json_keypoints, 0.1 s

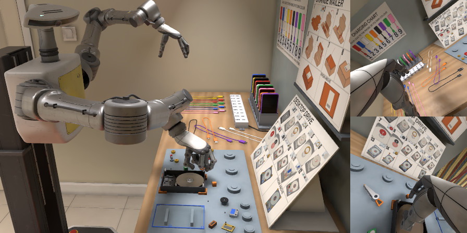R 590 -145 56, 7 -4 -100, 92 -39 8, 22, tips 15 23 122, 17 76 124, 7 48 72, -12 45 64. L 451 418 336, 0 0 -100, -100 0 0, 104, tips 9 10 133, 25 -112 135, 6 -113 135, -11 -113 131. Base. Camera 604 -1133 662, -9 92 -38, 100 9 -2
{"right": {"points": [581.5, -139.9, 175.7, 570.4, -136.4, 54.4, 609.2, -153.1, 57.8], "thumb": [15.2, 23.2, 122.5], "index": [17.4, 76.1, 123.8], "middle": [7.2, 47.6, 71.8], "ring": [-11.5, 45.3, 63.6]}, "left": {"points": [450.7, 418.2, 455.6, 389.3, 418.1, 335.3, 513.0, 418.1, 335.8], "thumb": [8.8, 9.9, 133.1], "index": [24.9, -112.5, 134.8], "middle": [6.5, -112.6, 135.3], "ring": [-11.4, -113.3, 131.3]}, "base": [0.0, 0.0, 0.000]}

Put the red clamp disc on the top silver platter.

{"right": {"points": [591.8, -78.9, 179.6, 580.4, -74.9, 58.5, 618.5, -87.9, 61.2], "thumb": [16.0, 25.0, 122.6], "index": [16.6, 75.6, 123.7], "middle": [6.7, 47.1, 78.8], "ring": [-10.4, 43.6, 69.7]}, "left": {"points": [451.2, 419.1, 454.9, 389.8, 418.9, 334.7, 513.5, 419.0, 335.1]}, "base": [0.1, 0.0, 0.000]}
